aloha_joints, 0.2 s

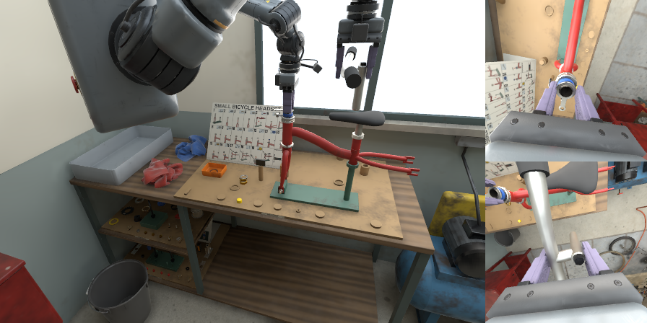R joints 137 30 -131 96 -73 38 -74, 515 -240 539, 0 0 -100, 64 -77 1, 61. L joints 112 3 -118 84 -66 24 -59, 509 1 387, 0 0 -100, -77 -64 0, 37. Torso joints 522. Base. Camera -79 -694 698, 42 75 -50, 85 -52 -6
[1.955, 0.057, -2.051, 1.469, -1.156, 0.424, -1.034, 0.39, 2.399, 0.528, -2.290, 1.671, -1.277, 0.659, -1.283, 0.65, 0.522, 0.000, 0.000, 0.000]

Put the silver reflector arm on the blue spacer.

[1.944, 0.053, -2.056, 1.463, -1.149, 0.416, -1.036, 0.28, 2.401, 0.527, -2.290, 1.667, -1.279, 0.663, -1.287, 0.54, 0.522, 0.000, 0.000, 0.000]
